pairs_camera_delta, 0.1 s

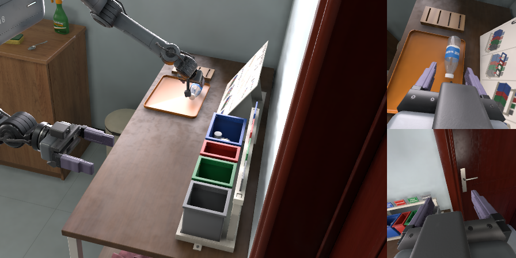R -216 56 953, 95 26 -15, -28 55 -78, 94. L -2 -206 1817, 12 17 98, 96 22 -16, 71. Base. Camera 1797, 9 -80 -59

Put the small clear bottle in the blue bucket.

L: position x=+0 y=+8 z=+5 | base forward=+0 left=+0 turn_left=+0.0
